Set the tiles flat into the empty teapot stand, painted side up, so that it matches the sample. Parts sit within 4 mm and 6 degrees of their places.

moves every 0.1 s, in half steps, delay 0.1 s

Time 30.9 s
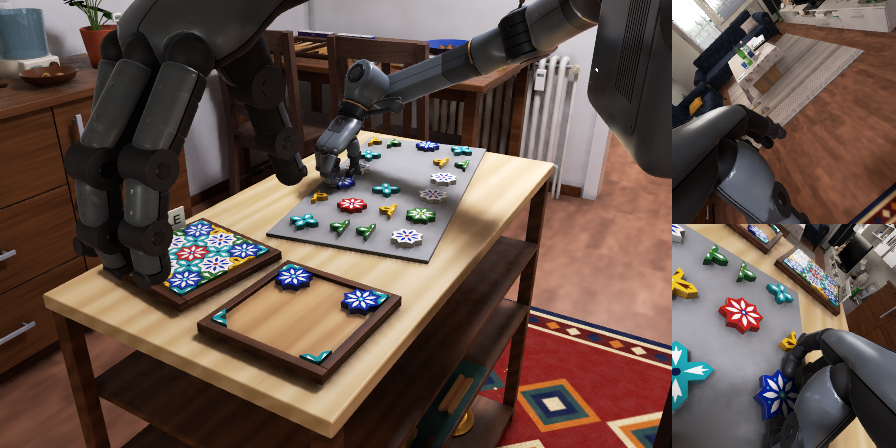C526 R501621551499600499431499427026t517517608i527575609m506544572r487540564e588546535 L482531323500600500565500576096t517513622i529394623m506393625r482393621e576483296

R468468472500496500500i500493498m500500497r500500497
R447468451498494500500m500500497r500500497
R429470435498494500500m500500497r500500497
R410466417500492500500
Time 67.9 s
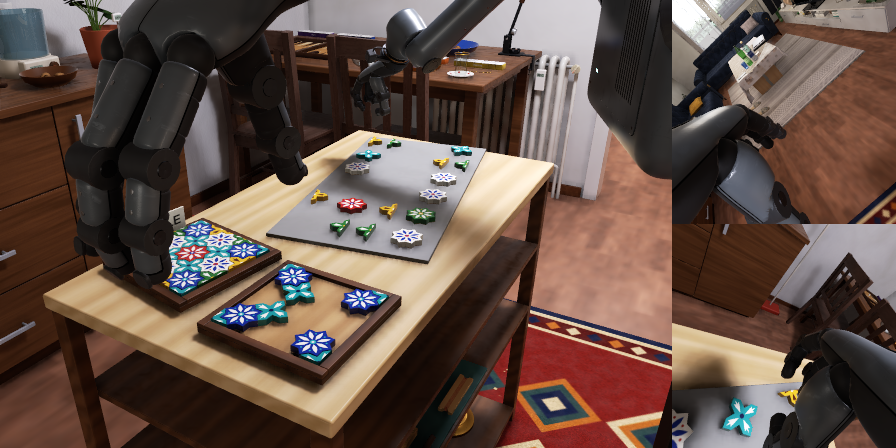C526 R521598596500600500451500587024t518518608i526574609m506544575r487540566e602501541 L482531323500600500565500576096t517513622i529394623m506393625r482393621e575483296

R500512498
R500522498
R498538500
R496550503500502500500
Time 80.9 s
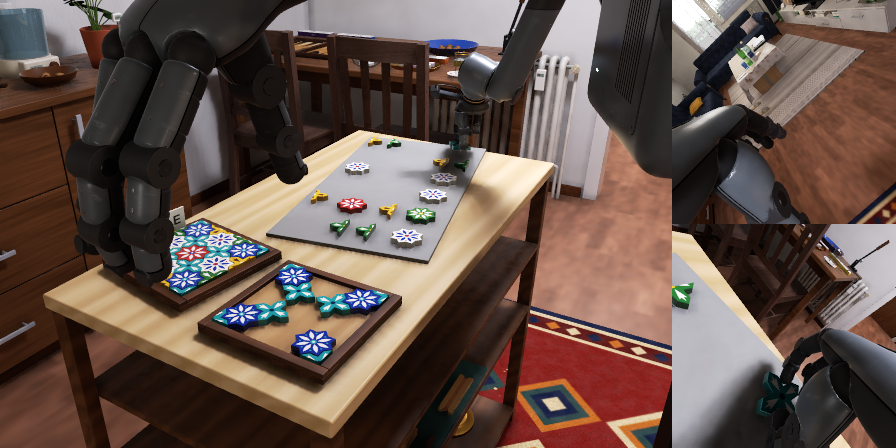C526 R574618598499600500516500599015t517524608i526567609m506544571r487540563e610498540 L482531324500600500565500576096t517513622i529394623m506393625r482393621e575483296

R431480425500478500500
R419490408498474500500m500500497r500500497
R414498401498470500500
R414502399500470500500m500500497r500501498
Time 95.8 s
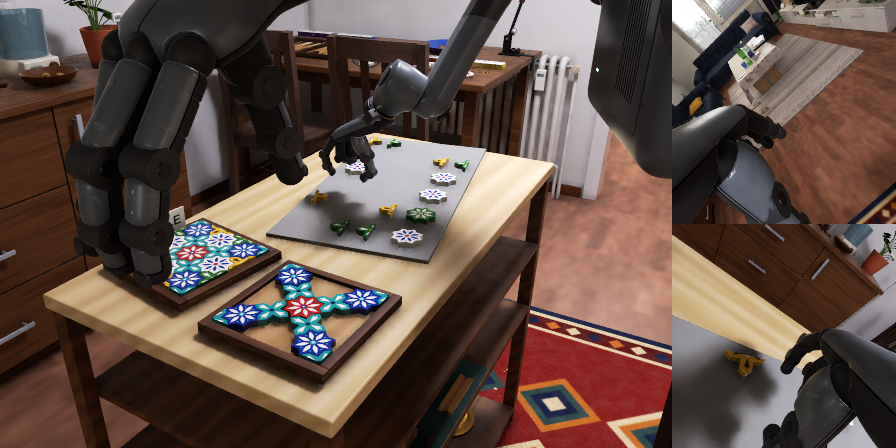C526 R507613545499600499427500568036t517510614i527583615m506544575r487540567e589503542 L482531323500600500565500576096t517513622i529394623m506393625r482393621e575483296

R520512614502534500500
R519524596500530498500
R514526573500522500500
R509522551502516500500
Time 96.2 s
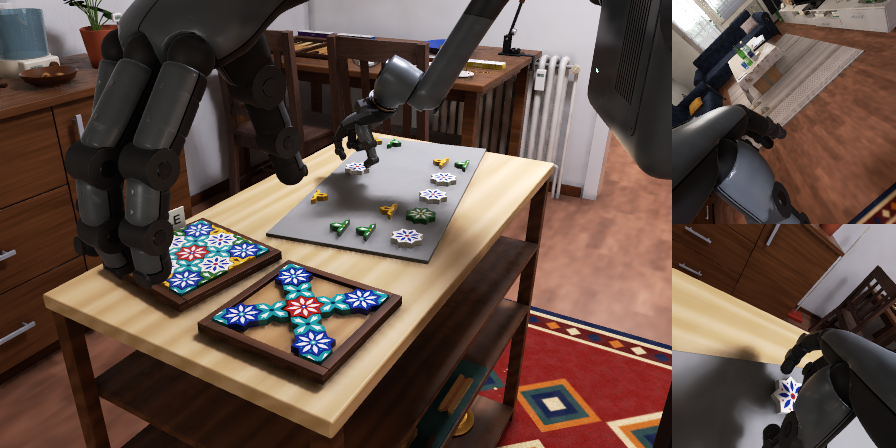C526 R512617568499600499446501584036t517510614i527583615m506544575r487540567e588505542 L482531324500600500565500576096t517513622i529394623m506393625r482393621e575483296

R504518530502510500500
R502512514
R501508504
R500504502
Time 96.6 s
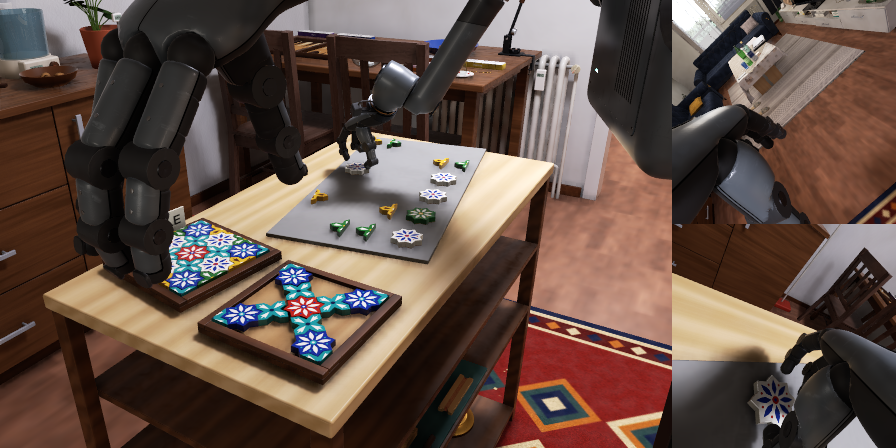C526 R512620574499600499451500587036t517510614i527583615m506544575r487540567e586507542 L482531323500600500565500576096t517513622i529394623m506393625r482393621e575483296

hold
hold
R500516500t500502496i500497496
R500528498t500505494i500495494
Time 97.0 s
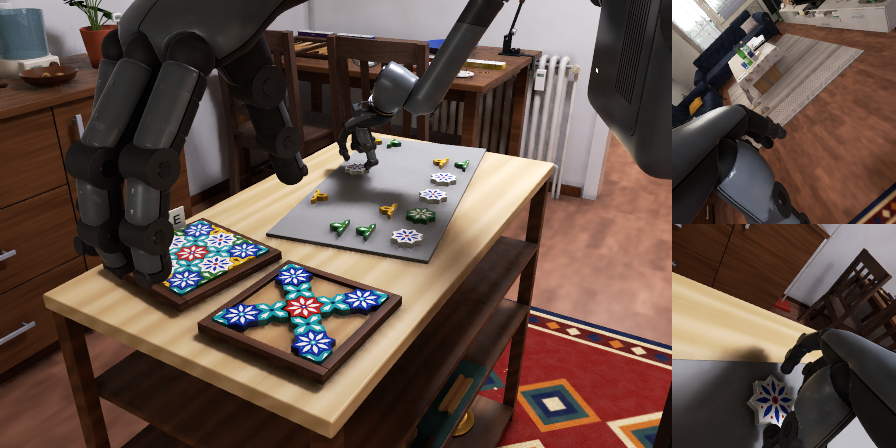C526 R512620574499600500451500587036t517510614i527583615m506544575r487540567e586507542 L482531324500600500565500576096t517513622i529394623m506393625r482393621e575483296

R500522498i500495495
R500508500t500505497i500495497
Rt500504499i500496499
Rt500505500i500495500
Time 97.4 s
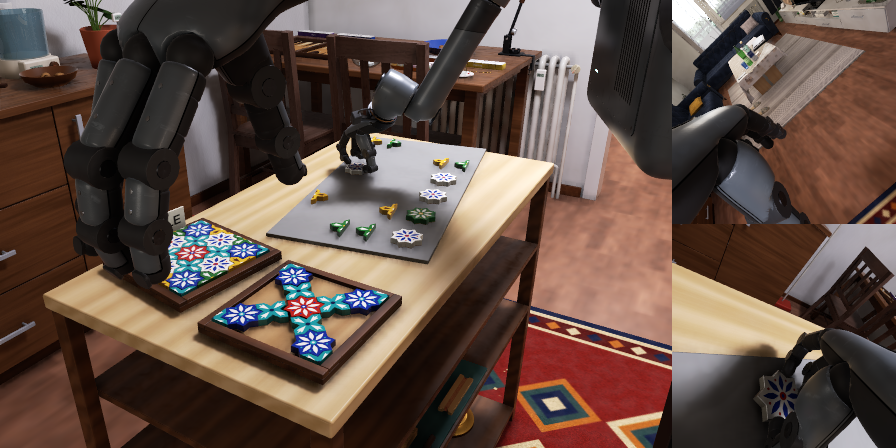C526 R512623574499600500451500587026t517517608i527575609m506544575r487540567e585509542 L482531324500600500565500576096t517513622i529394623m506393625r482393621e575483296

Rt500500499i500498500
R500502500t500502499r500500499
R500492498t501504499i500496498m500500497r500500497
R499480494t501507499i500494498
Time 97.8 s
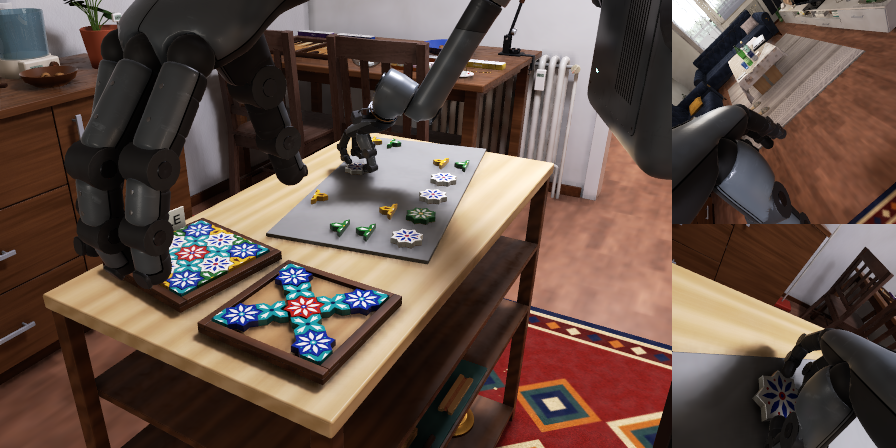C526 R512622574499600500451500587026t517517608i527575609m506544574r487540566e585509542 L482531324500600500565500576096t517513622i529394623m506393625r482393621e575483296

R494472483500498500500m500500497r500500497
R489468465500494500500i500493498m500500497r500500497e512470498
R482468442500490500500m500500497r500500497
R473474421500488500500m500500497r500500497
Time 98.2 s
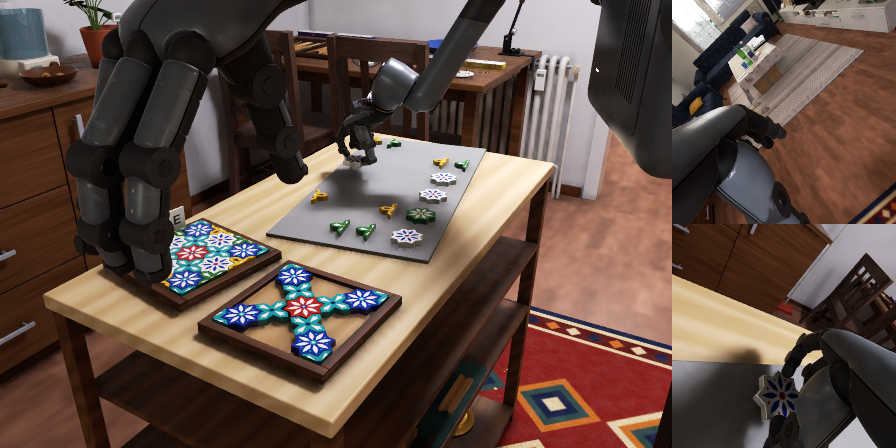C526 R510615567499600500447500585026t517517608i527575609m506544570r487540562e587504542 L482531324500600500565500576096t517513622i529394623m506393625r482393621e575483296

R468486401500486500500
R465496388500484500500m500500497r500501497
R462502382500482500500e465502495
R460504380500482500500
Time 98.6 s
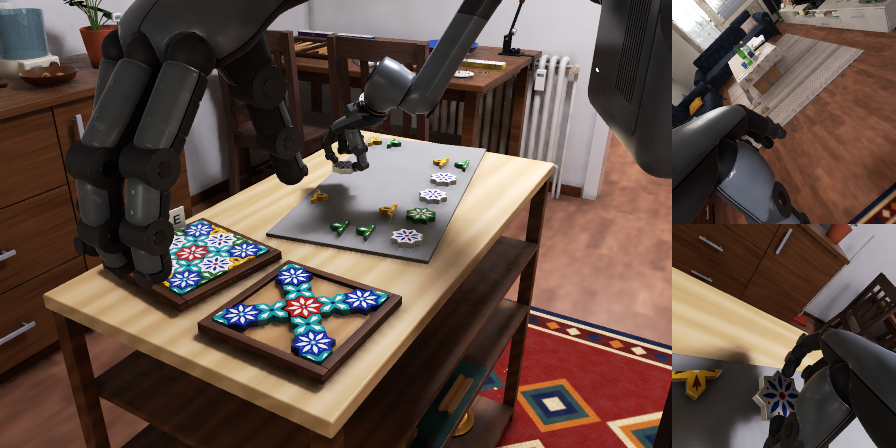C526 R503613544499600500438499578026t517517608i527575609m506544566r487541558e583504541 L482531324500600500565500576096t517513622i529394623m506393625r482393621e575483296

R462504382500482500500m500500497r500501498
R464504382498482498500
R462502382498482498500e443508483
R462502382500482500500e437508478
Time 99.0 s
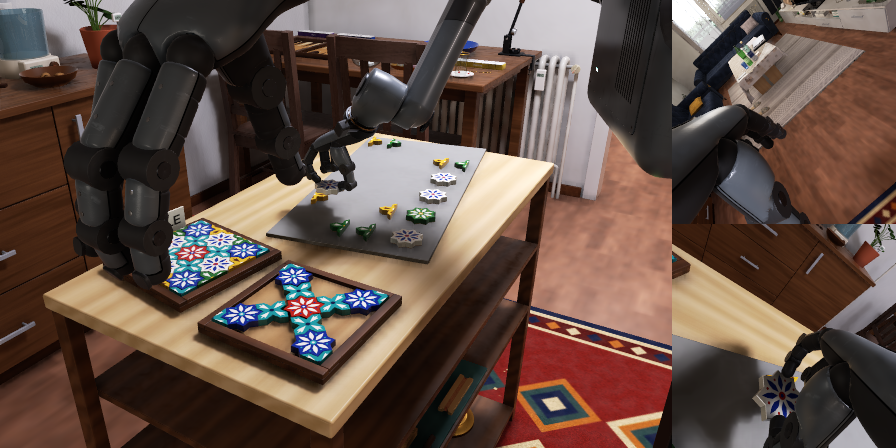C526 R495613518500600499428500569026t517517608i527575609m506544564r487542556e572507538 L482531324500600500565500576096t517513622i529394623m506393625r482393621e575483296

R462502380500482500500e436514474
R462502380500482500500e435516470
R462502382500482500500e432516463
R462502382500482500500e430514457
